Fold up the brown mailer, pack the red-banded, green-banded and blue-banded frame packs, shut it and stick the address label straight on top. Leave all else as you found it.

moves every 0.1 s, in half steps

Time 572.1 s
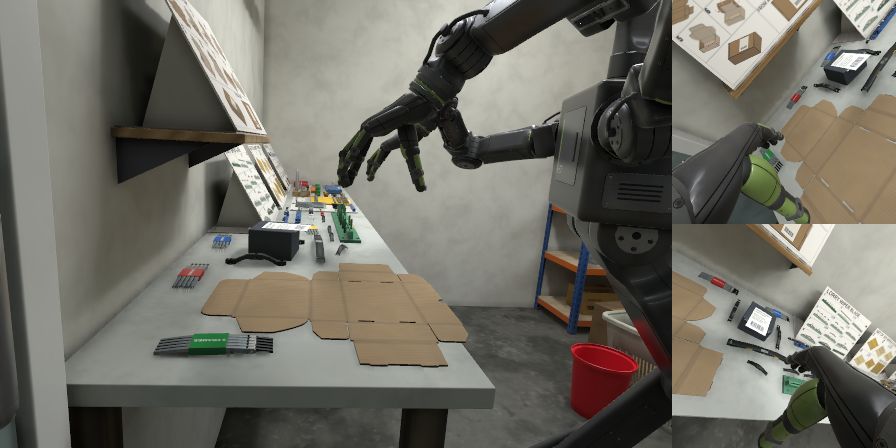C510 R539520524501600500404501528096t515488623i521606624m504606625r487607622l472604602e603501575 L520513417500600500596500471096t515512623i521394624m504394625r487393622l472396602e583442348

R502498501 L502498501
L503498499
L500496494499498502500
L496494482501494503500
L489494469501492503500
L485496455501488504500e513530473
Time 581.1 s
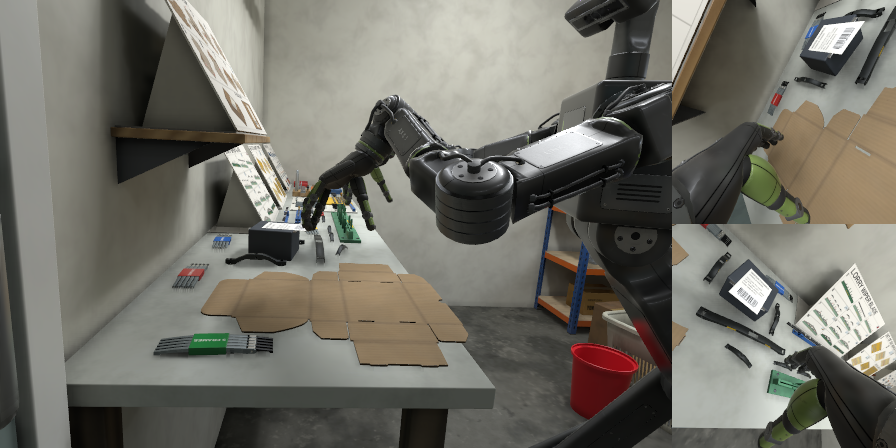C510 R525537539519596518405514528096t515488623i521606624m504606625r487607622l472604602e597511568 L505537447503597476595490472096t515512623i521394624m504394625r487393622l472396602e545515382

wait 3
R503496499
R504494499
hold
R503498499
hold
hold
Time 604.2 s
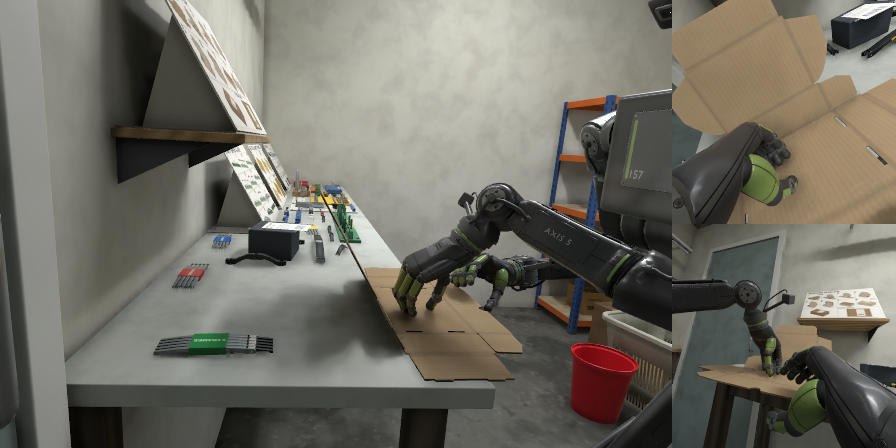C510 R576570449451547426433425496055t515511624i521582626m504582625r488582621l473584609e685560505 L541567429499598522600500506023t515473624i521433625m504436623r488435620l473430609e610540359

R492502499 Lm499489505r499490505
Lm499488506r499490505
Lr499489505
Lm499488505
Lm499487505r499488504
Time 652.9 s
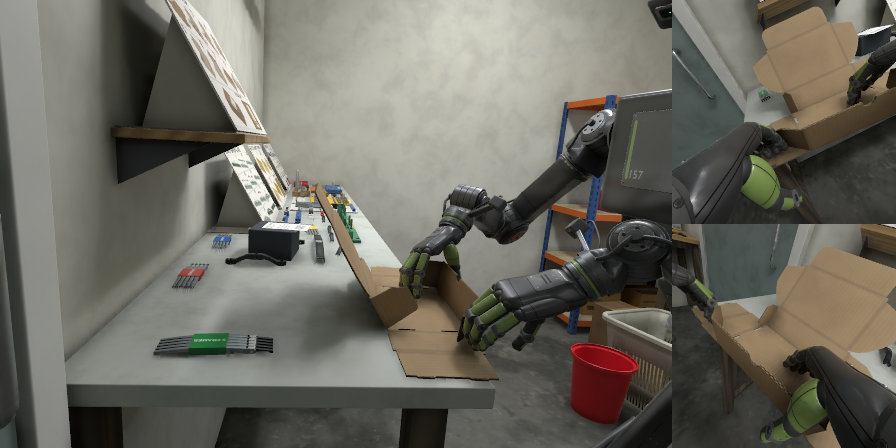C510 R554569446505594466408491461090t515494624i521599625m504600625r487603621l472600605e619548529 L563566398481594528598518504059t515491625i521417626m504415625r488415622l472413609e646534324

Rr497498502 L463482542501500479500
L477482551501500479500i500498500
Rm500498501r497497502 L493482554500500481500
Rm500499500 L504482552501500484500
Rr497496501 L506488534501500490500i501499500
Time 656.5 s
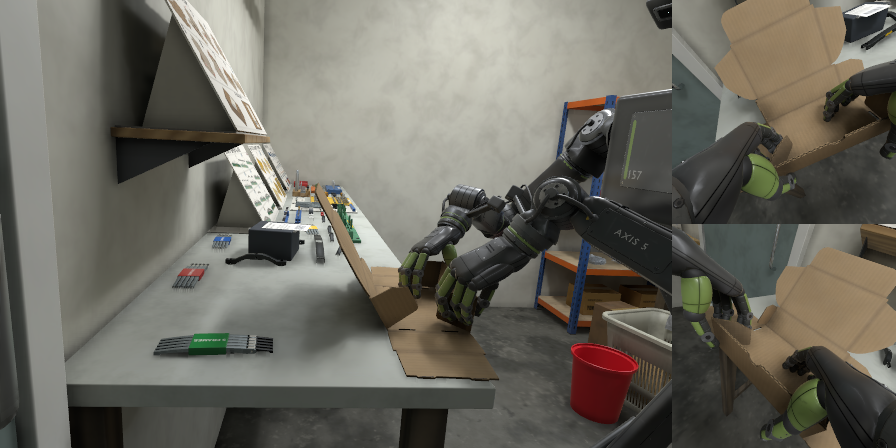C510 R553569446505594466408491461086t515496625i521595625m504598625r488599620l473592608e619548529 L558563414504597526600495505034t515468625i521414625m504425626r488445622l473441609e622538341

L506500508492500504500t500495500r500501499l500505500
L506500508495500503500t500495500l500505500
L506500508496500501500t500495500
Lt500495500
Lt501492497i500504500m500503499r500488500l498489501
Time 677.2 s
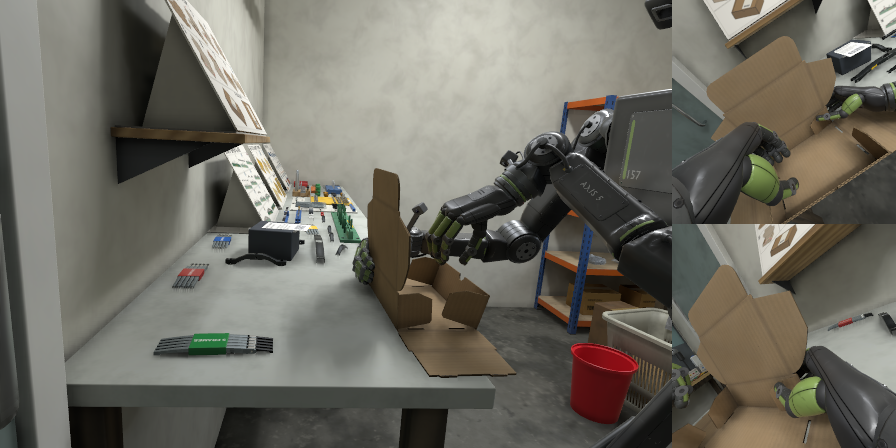C510 R526561452503529404404474489000t521550619i522566625m504561625r488558620l472559609e621555513 L555544425487598516599513501030t515476625i521430626m504431625r488430621l473428610e609535353

L555502417498510512500e574492398
L554504419498510512500e583480397
L550506424497510514500
L547510429499512516500
L539514439501514522500
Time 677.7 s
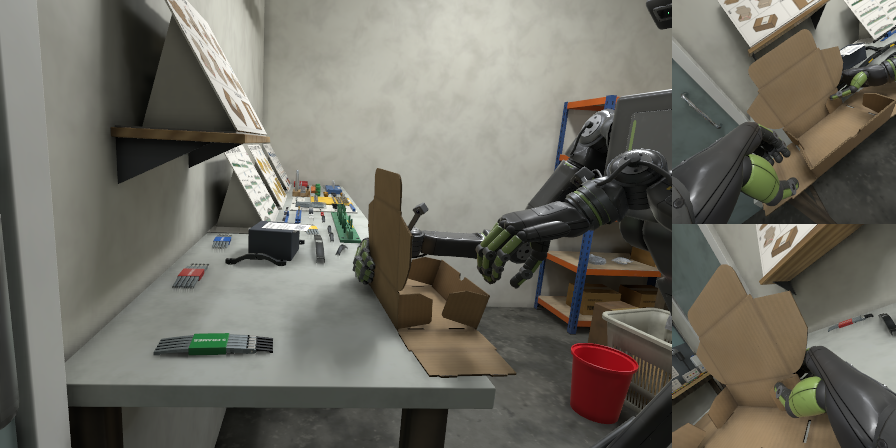C510 R526561452503529404404474489000t521549619i522566625m504561625r488558620l472560609e621556513 L568546404475595517596527492030t515476625i521430626m504431625r488430621l473428610e633530326

L534516448501514523500
L529518457501514528500
Rt494518489l500499500 L525522462503516530500
L525524464503516530500
L523524468503516530500
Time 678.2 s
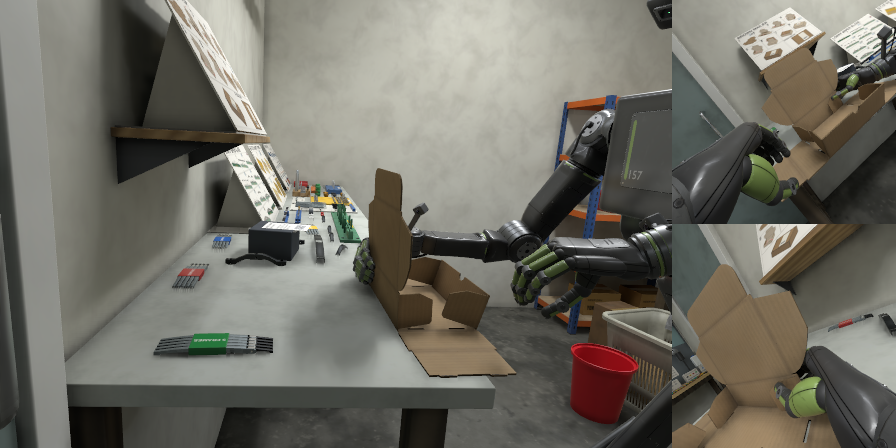C510 R526561452503529404404474489000t521549619i522566625m504561625r488558620l472560609e621556513 L575551391454586523584551480030t515476625i521430626m504431625r488430621l473428610e659514311

L522522471501516528500
L520520477502516526500
L517518480503514524500e556510508
L515518482502512520500e560526516
L513516479501508517500e551524517
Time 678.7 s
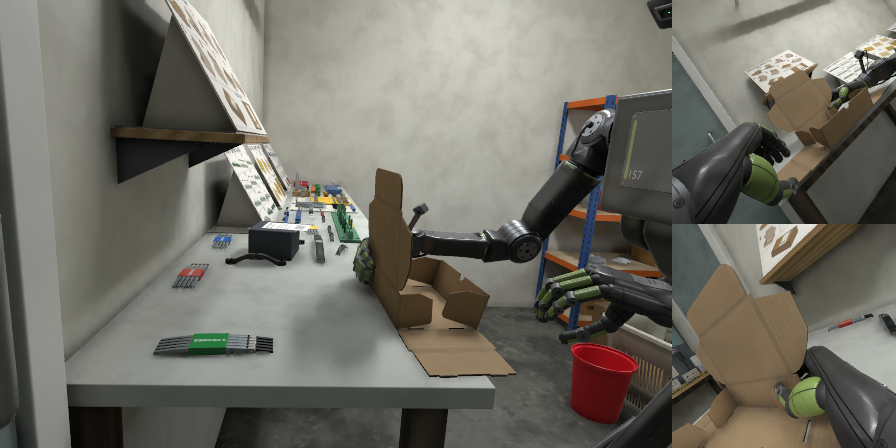C510 R526561452503529404404474489000t521549619i522566625m504561625r488558620l472559609e621555513 L579556385439572532566569471030t515476625i521430626m504431625r488430621l473428610e674512311

Rt493518490i498478491l500501500 L513514481501508517500e538516513
L510510489501508511500e523508508
hold
L499500502
hold
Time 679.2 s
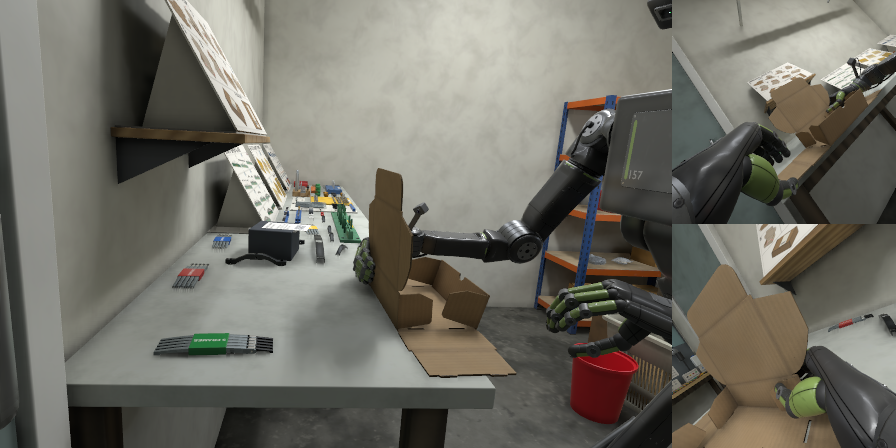C510 R526561452503529404404474489000t520549619i521566625m504561625r488558620l472560609e621556513 L581558382435567535559574469030t515476625i521430626m504431625r488430621l473428610e680514313

hold
hold
hold
L499498504
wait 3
Rt493517491l500499500 Lt500502500i500497501m500499500
Lt500510501i501487502m500492501r500507497l500503499
Lt500523501i501478501m501479502r501525481l503518493
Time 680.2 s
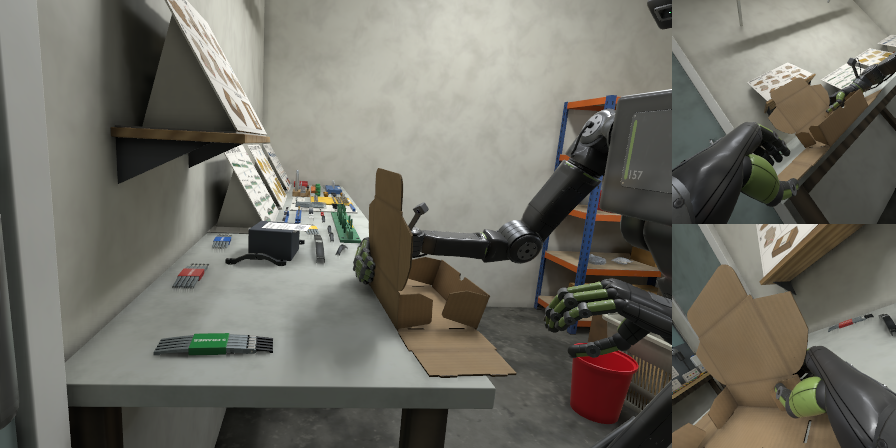C510 R526561452503529404404474489000t520549619i521566625m504561625r488558620l472560609e621556513 L581558382435567535559574469037t515479625i521425627m504428626r488432621l473429609e680514313

Lt500530499i502471498m502470501r502528464l506532474
Lt500525497i502480498m502473499r502519453l506528458
Li501487497r501505467l502513464
Ll500500479
Ll500499494
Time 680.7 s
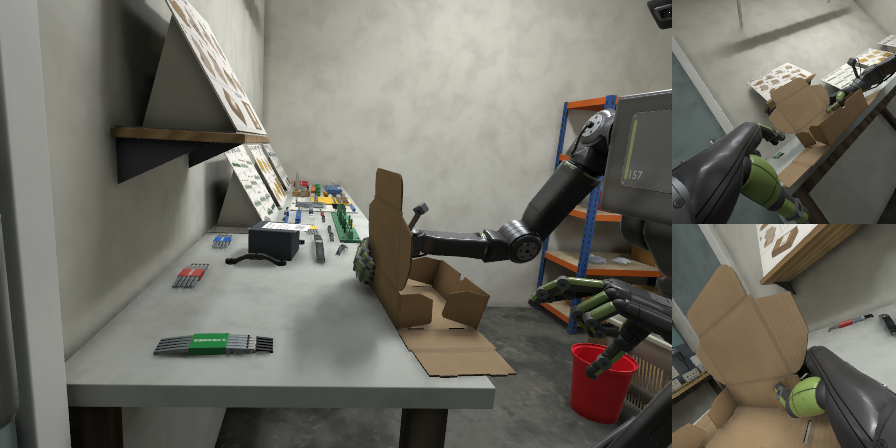C510 R526561452503529404404474489000t520549619i521566625m504561625r488558620l472559609e621556513 L581558382435567535559574469096t515511623i523396625m506394626r490460568l479462563e680514313

L497500501t500496501i500502500m500502499r500500498l500499496
L496516501t500484501i500512500m500511499
L496540501m500511500
Rt492517491l500501500 L494554500501500503500t500488500i501508499m500512500
L492556499502500507500t500489500i501510500m500512500
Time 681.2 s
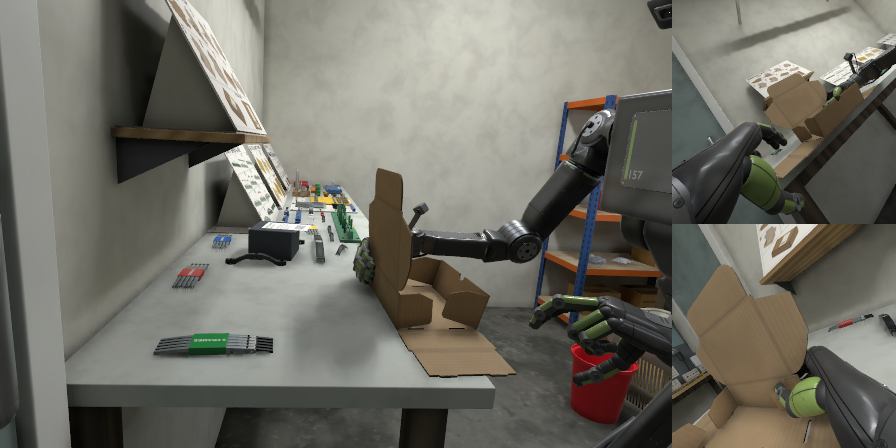C510 R526561452503529404404474489000t520549620i521566625m504561625r488558620l472560609e621556513 L580565382434566535559575469073t515496624i523409625m506406625r490460566l478461560e678519315

L491558501506498513500t500493500i500511500m500512500
L492558504509500518500t500494500i500504500m500505500
L492560504511500523500i500503500m500505500
L492560504513500525500t500495500i500502500m500502500e467556531
L496542507509502518500t500501500i500501500e468538521
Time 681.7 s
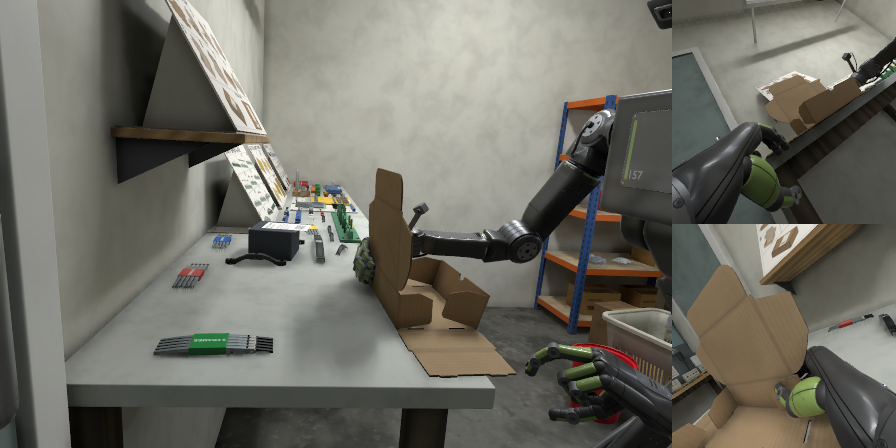C510 R526561452503529404404474489000t520549620i521566625m504561625r488558620l472560609e621556513 L577581383423550540544587477053t515486624i524419626m506418625r490460566l478461560e672533322

L497514503t500494499i500503499m500504499e485514508
Lt500501500i500501500m501501500e497502501
hold
hold
Rt491517490l501499500
hold
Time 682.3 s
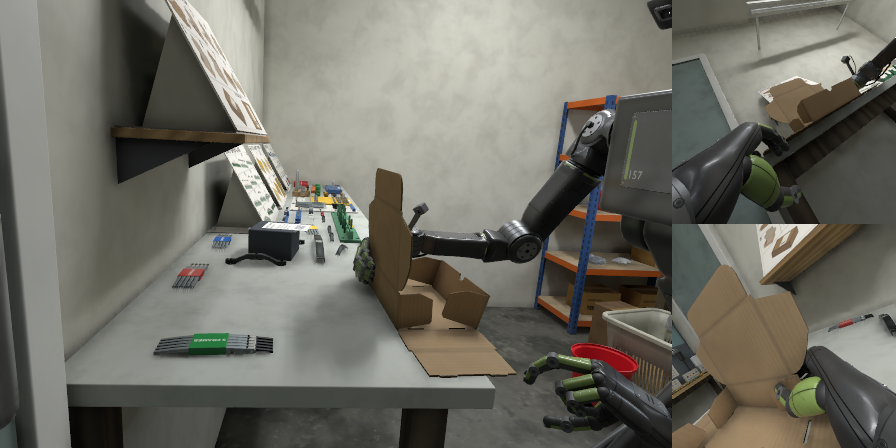C510 R526561452503529404404474489000t520549620i521566625m504561625r488558620l472560609e621556513 L577583383422547542541588478051t515486624i524420626m507420625r490460566l478461560e670535323

L516484503e503480486
L538462506497500495500e510452470
L541444503494498487500e516430459
L527430501490498480500
L515426499489500477500
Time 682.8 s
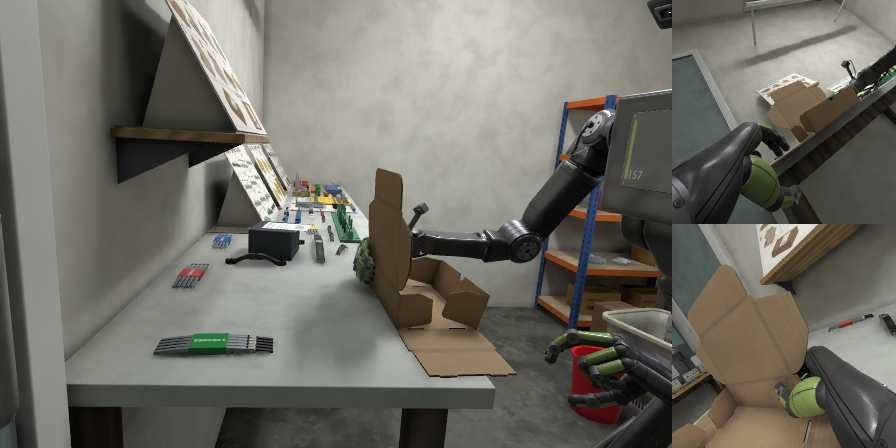C510 R526561452503529404404474489000t520549619i521566625m504561625r488558620l473559609e621556513 L585572383426556538549583474051t515486624i524420626m507420625r490460566l478461560e672521315

L513424500487502477500
L510446501491500482500
L505476504496500492500
hold
Rt491516491m501486493l500501500 L497498501500500500500
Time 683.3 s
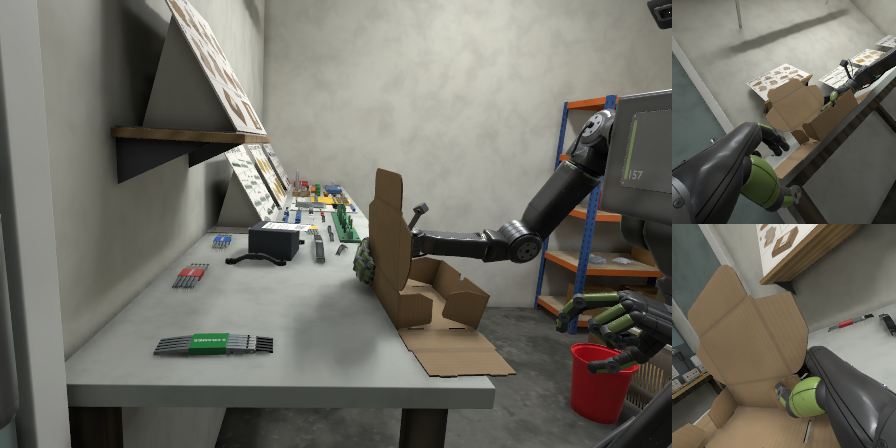C510 R526561452503529404404474489000t520549619i521566625m504561625r488558620l473559609e621556513 L587562383434567535559574469051t515486624i524420626m507420625r490460566l478461560e669505309

hold
hold
L499500502
hold
L498500499500498500500
L494498498500496500500
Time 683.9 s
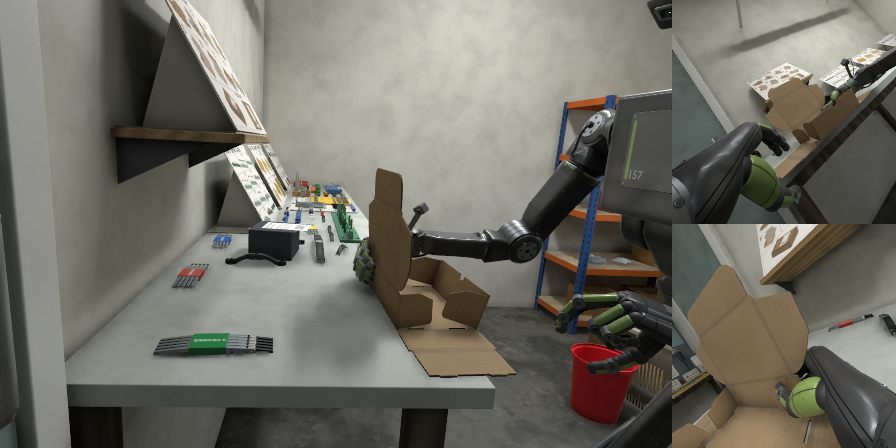C510 R526561452503529404404474489000t520549620i521566625m503561625r488558620l473560609e621556513 L587562383434567534559574469051t515486624i524420626m507420625r490460566l478461560e670505309

L489498496503494499500
L485498495503492499500
L484500492503490499500
L482500490503486497500
L479500487504484495500
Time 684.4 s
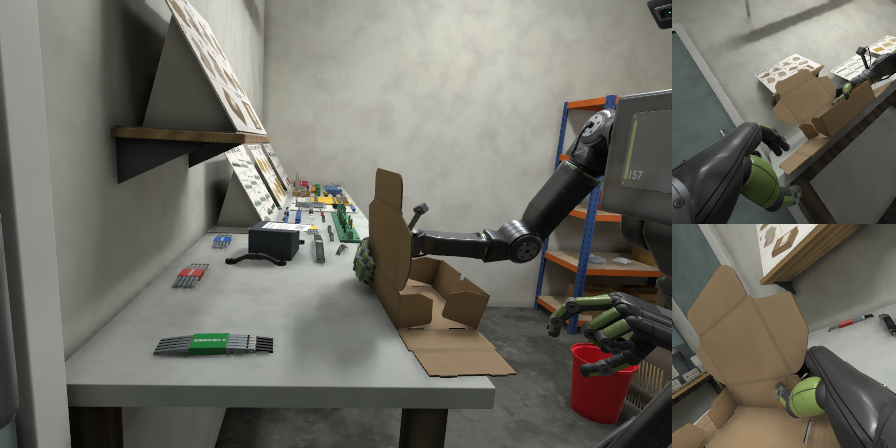C510 R526561452503529404404474489000t520549620i521566625m503561625r488558620l473560609e621556513 L583562380432567530564574478051t515486624i524420626m507420625r490460566l478461560e670508310

L480502485504482495500e512522508
L478504482504482495500e516526509
L478506482504480493500e513528511
L477506482505478491500e511530512
L479508480508478488500e513528513
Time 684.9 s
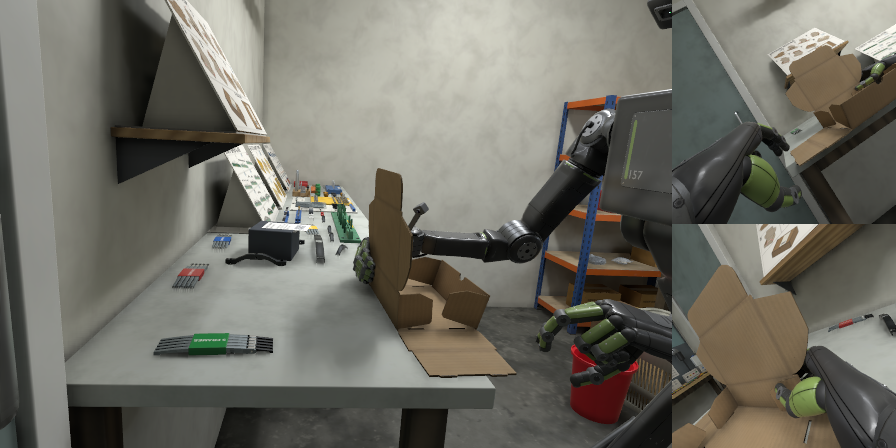C510 R526561452503529404404474489000t520549620i521566625m503561625r488558620l473560609e621555513 L577564375433571521571570494051t515486624i524420626m507420625r490460566l478461560e673515312

L482510479509480486500e514530515
L485512482509480486500e516532516
L487516483509480484500e515534520
L490516486512480483500e515534520
L493520489515482480500e516536522
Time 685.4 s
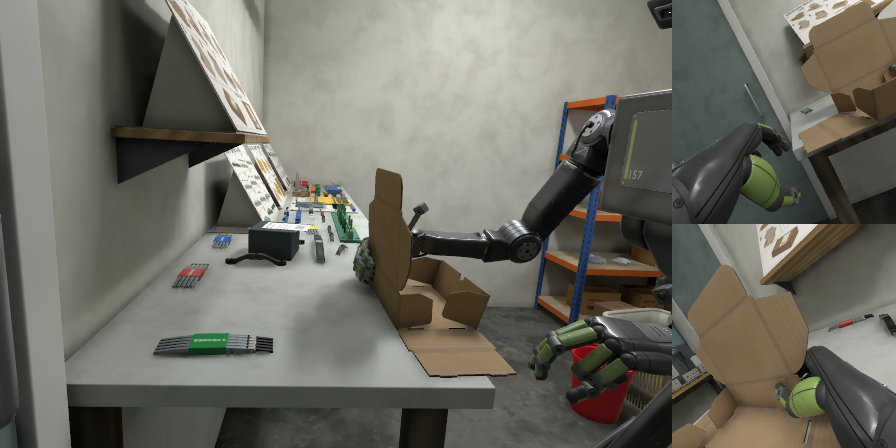C510 R526561452503529404404474489000t520549620i521566625m503561625r488558620l473560609e621555513 L573569370441579517581558514051t515486624i524420626m507420625r490460566l478461560e677523317

L498520493515486480500e517536525
L501520498515488480500e518534527
L505522504516492478500e518536529
L508522509514498477500e520534530
L511522516513502479500e519534532
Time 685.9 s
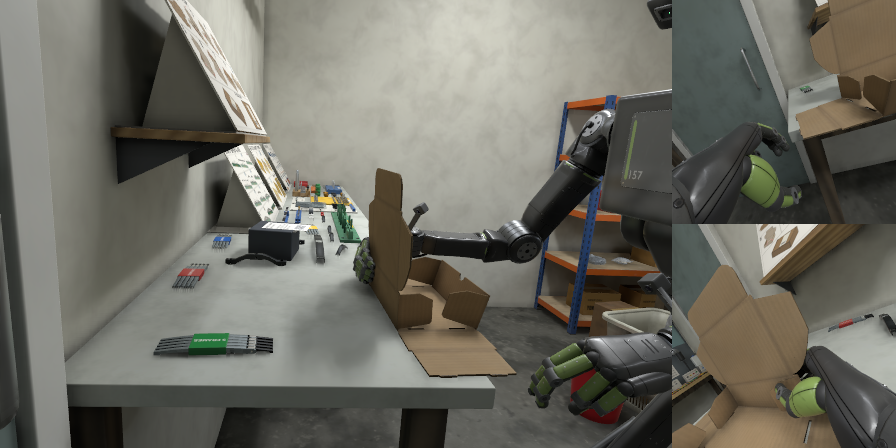C510 R526561452503529404404474489000t520549620i521566625m503561625r488558620l473560609e621556513 L575575370456586525589537527051t515486624i524420626m507420625r490460566l478461560e682533324

L514518521513506481500e519532532
L517516525509512484500e520530534
L518512527508518488500e520528534
L518510529507522492500e520526534
L515504530505524497500e518524533
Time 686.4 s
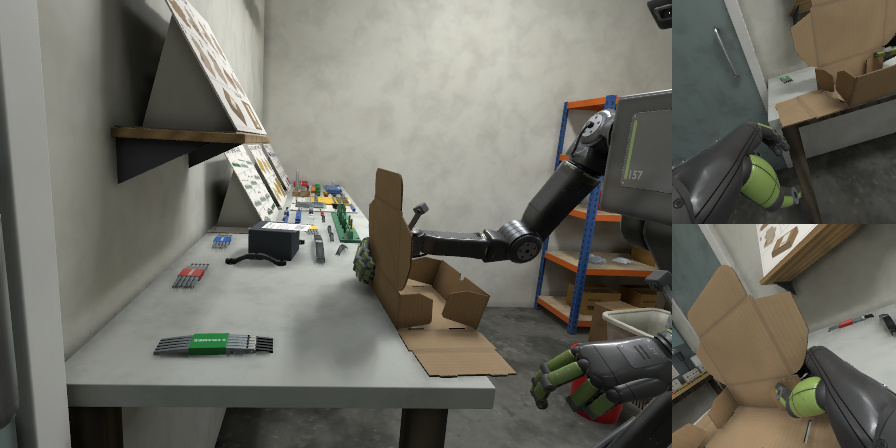C510 R526561452503529404404474489000t520549620i521566625m503561625r488558620l473560609e621556513 L580579378471588538596525515051t515486624i524420626m507420625r490460566l478461560e688541333

L513498530504526501500e517520531
L514496528503526505500e517518531
L513494525503524511500e517516531
L510490520501522515500e518516529
L507488517499520516500e514514528
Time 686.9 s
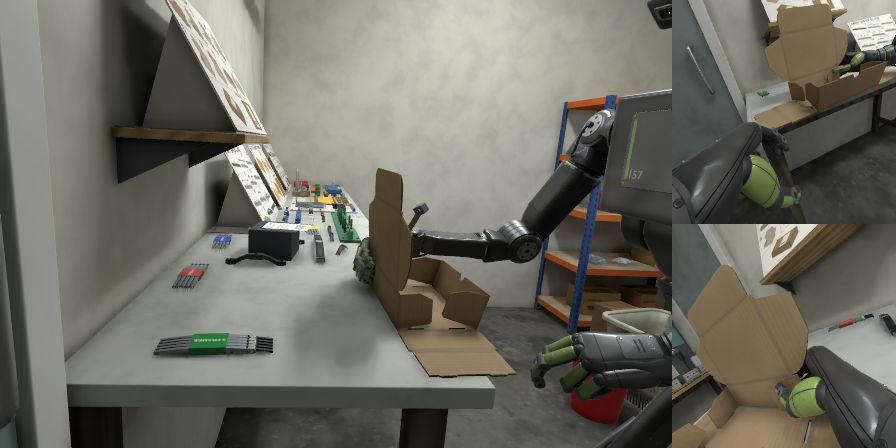C510 R526561452503529404404474489000t520549620i521566625m503561625r488558620l473560609e621556513 L584577384472584546594534495051t515486624i524420626m507420625r490460566l478461560e693546342

L504486514496518520500e513512525
R504520499 L503486511495516522500e513510525
L503486509495516522500e513508525
L500486506494512523500e511506523
L499488504492510523500e510508520
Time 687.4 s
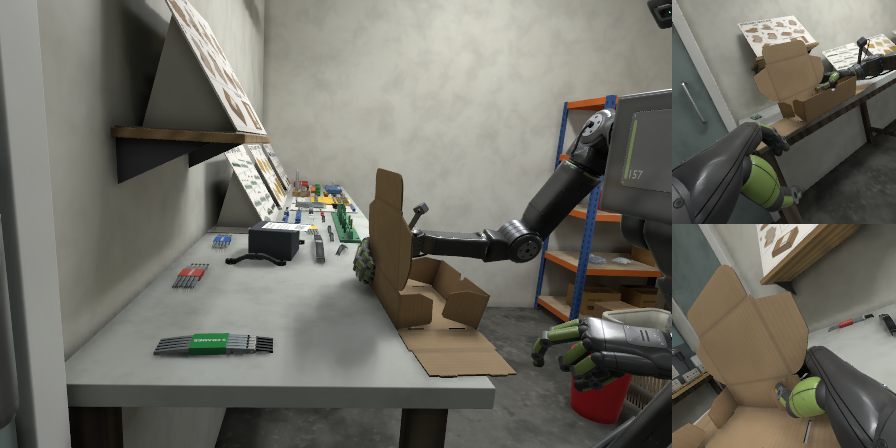C510 R526561452503529404404474489000t520549620i521566625m503561625r488558620l473560609e621555513 L584573387461580546583552481051t515486624i524420626m507420625r490460566l478461560e696548349

L498488499492508523500e510508520
L499486497492506523500e508506520
L497488497492504523500e509504518
L497490497491502520500e508504515
L497490495492502518500e508504515
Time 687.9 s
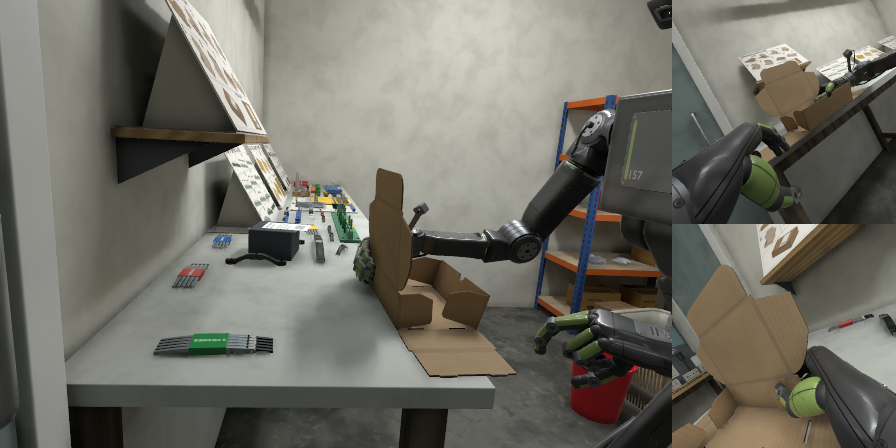C510 R526561452503529404404474489000t520549620i521566625m503561625r488558620l473560609e621556513 L583570385447574542570566473051t515486624i524420626m507420625r490460566l478461560e699550354

L497492495492500516500e506504515
L496492494493500515500e506502513
L496492494494498513500e504502512
L496492494494498511500e505502510
L497494495494498511500e504502508
